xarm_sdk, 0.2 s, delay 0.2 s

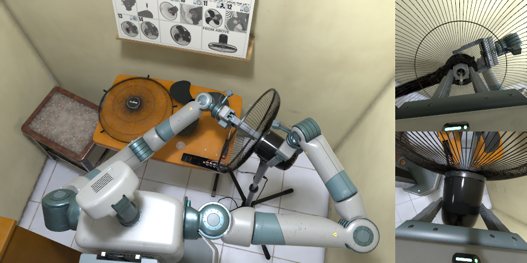R 382 -476 983, 12 15 -98, 83 -56 1, 108. L 438 -393 988, -56 -83 -1, -20 12 97, 49. Base. Camera -163 -246 2259, 43 6 -90, 8 -100 -3
right.set_servo_cartesian([381.9, -475.9, 983.0, 179.2, -11.1, 55.8])
right.set_gripper_position(715)
left.set_servo_cartesian([437.9, -393.0, 988.2, 90.8, -13.8, -34.3])
left.set_gripper_position(326)
base.move(0.0, 0.0, 0.0)

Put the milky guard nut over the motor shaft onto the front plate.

right.set_servo_cartesian([381.3, -475.4, 983.0, 179.4, -11.3, 55.8])
right.set_gripper_position(649)
left.set_servo_cartesian([438.0, -392.4, 988.2, 90.8, -15.3, -34.3])
left.set_gripper_position(301)
base.move(0.0, -0.1, 0.0)
